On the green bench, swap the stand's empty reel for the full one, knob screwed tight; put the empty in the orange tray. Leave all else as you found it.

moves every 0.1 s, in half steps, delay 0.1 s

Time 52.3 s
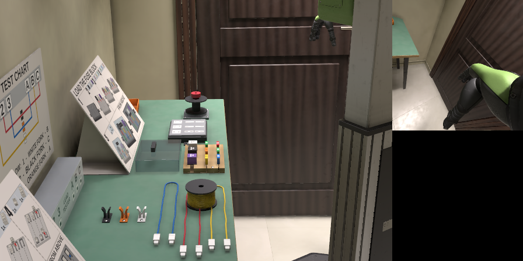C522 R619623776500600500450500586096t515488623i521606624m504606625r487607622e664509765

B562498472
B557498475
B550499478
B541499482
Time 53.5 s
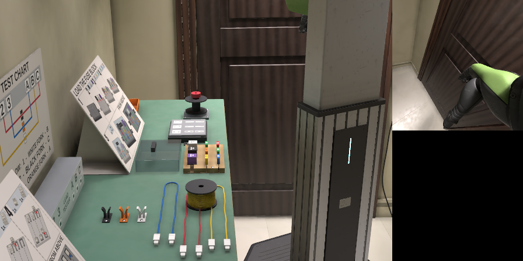C522 R612622807500600500456500590096t515488623i521606624m504606625r487607622e656509792

B500500538
B500500544
R498498499 B500500550
B500500556
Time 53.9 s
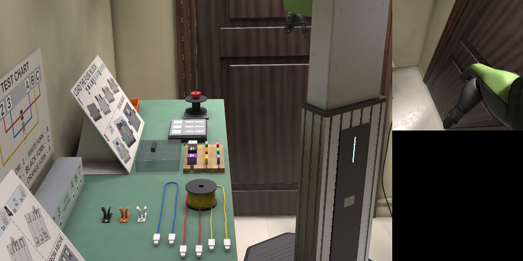C522 R595622808500600499445500583096t515488623i521606624m504606625r487607622e640509799

B500500562
B500500567
B500500572
B500500576
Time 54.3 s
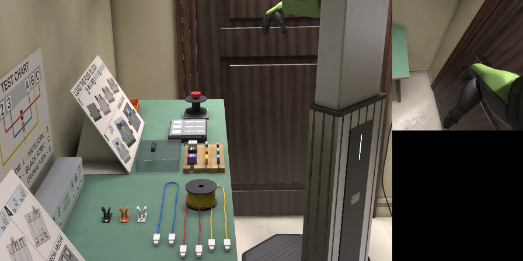C522 R571623805500600499429500571096t515488623i521606624m504606625r487607622e616509804

B500500578
R500498498 B500500580
B500500583
B500500584
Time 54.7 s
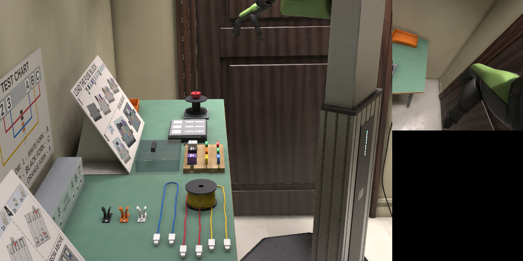C522 R542622794500600499414500551096t515488623i521606624m504606625r487607622e587509805

B500500584
B500500584
R500500498 B500500584
B500500582
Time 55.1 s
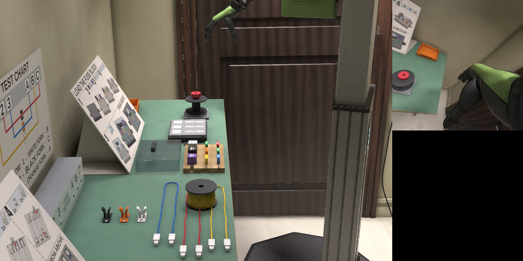C522 R517622776500600500404501528096t515488623i521606624m504606625r487607622e557509797

B500500579
B500500576
B500500573
B500499568
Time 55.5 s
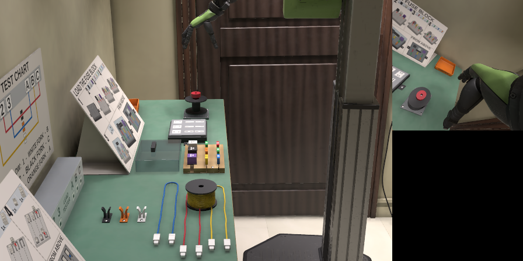C522 R496623751501600500400501503096t515488623i521606624m504606625r487607622e531509784

B500499563
B500499558
B500499552
R500500502 B500499545
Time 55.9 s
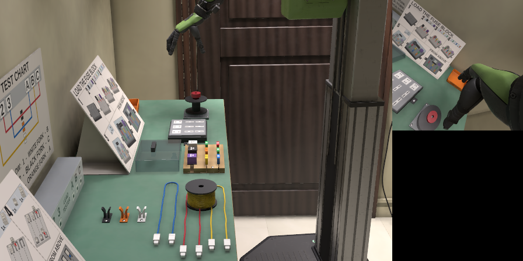C522 R487623735501600500401501488096t515488623i521606624m504606625r487607622e515509770

B501499539
B501499532
B500499524
B500499517
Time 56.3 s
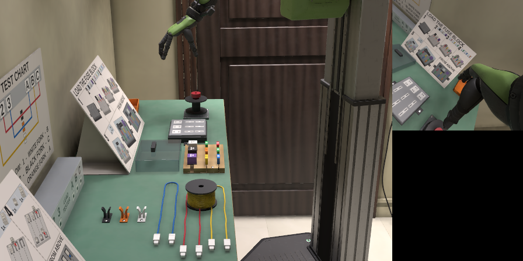C522 R482623723501600500402501478096t515488623i521606624m504606625r487607622e507509762

R503498503 B500499509
hold
hold
hold
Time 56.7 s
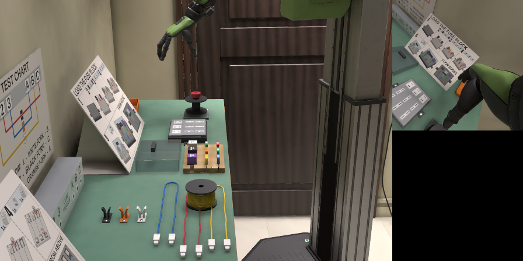C522 R482623722500600500403500476096t515488623i521606624m504606625r487607622e506509761

R500500498
hold
hold
hold
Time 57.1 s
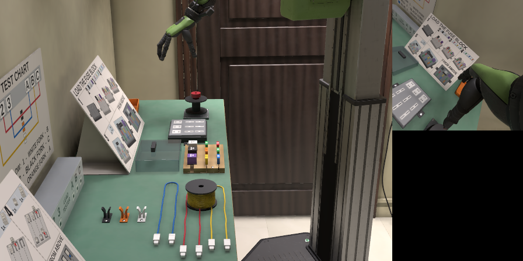C522 R482623722500600500403500477096t515488623i521606624m504606625r487607622e506509761

Rm500499500 B500500500
Ri498500500m500488501r500494501
Ri496500500m500457488r500467498
Ri495500500m502442464r502439474
Rm502457455r502446453
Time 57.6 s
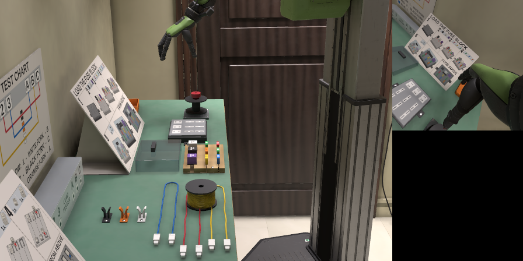C522 R482623722500600500403500477087t515488623i518605624m504575620r487583622e506509761

Ri498500500m502481466r505472451
Rr502493474
Rm500498493r500498492
Rm500500496r500500495
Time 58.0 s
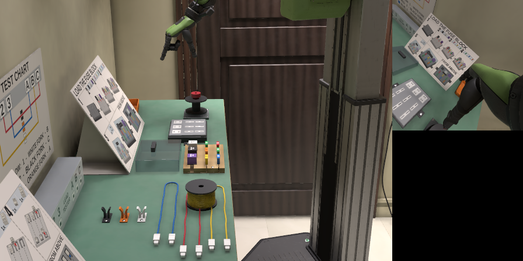C522 R482623722500600500403500477072t515488623i515605624m506543578r490540571e506509761

R501500506499502502500t500507501i500493501
R505498519497504505500t500512501i500489501
R510498533496508507500t500513501i500487501
R514498542494510510500t500513500i500487500
